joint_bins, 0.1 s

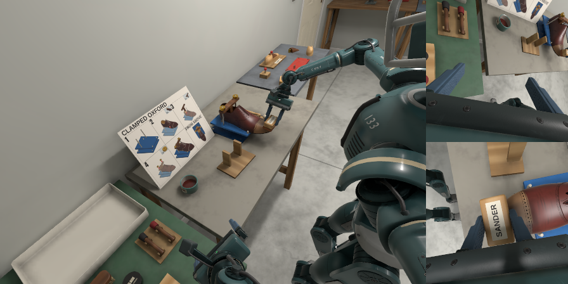R joints 92 62 -110 98 -67 52 -68, 476 -242 968, 10 48 -87, 99 0 12, 43. L joints 54 121 -74 122 -35 38 -38, 331 412 1078, 56 -48 -68, -29 -88 38, 110. Torso joints 469. Base. Camera 151 592 1634, 48 -57 -66, -81 -58 -9

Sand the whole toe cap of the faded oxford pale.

127 122 130 118 132 133 125 77 128 128 128 128 128 128 128 255 128 128 128 128
